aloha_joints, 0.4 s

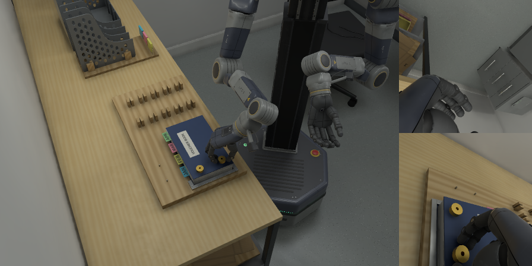R joints 15 27 -41 81 -20 -111 99, 480 -231 842, 0 0 -100, 11 -99 0, 27, tips 15 26 124, 24 69 125, 6 68 125, -10 41 58, -22 41 52. L joints 18 8 -68 112 -41 -90 -116, 459 103 980, 94 34 2, -4 6 100, 30, tips 15 -24 124, 21 -69 126, 4 -69 125, -13 -70 122, -28 -72 109. Torso joints 625. Base. Camera 1238 -129 1843, -64 -15 -75, -18 98 -3
[0.315, 0.145, -1.187, 1.952, -0.721, -1.570, -2.029, 0.31, 0.015, -0.024, 0.124, 0.021, -0.069, 0.126, 0.004, -0.069, 0.125, -0.013, -0.070, 0.122, -0.028, -0.072, 0.109, 0.266, 0.465, -0.723, 1.422, -0.349, -1.939, 1.730, 0.28, 0.015, 0.026, 0.124, 0.024, 0.069, 0.125, 0.006, 0.068, 0.125, -0.010, 0.041, 0.058, -0.022, 0.041, 0.052, 0.625, 0.000, 0.000, 0.000]

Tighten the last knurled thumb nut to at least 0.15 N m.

[0.315, 0.144, -1.188, 1.953, -0.722, -1.571, -2.029, 0.31, 0.015, -0.024, 0.124, 0.021, -0.069, 0.126, 0.004, -0.069, 0.125, -0.012, -0.070, 0.122, -0.028, -0.072, 0.109, 0.464, 0.314, -0.830, 1.614, -0.404, -1.682, 1.290, 0.32, 0.015, 0.024, 0.124, 0.024, 0.069, 0.125, 0.006, 0.069, 0.125, -0.010, 0.041, 0.062, -0.021, 0.039, 0.058, 0.625, 0.000, 0.000, 0.000]
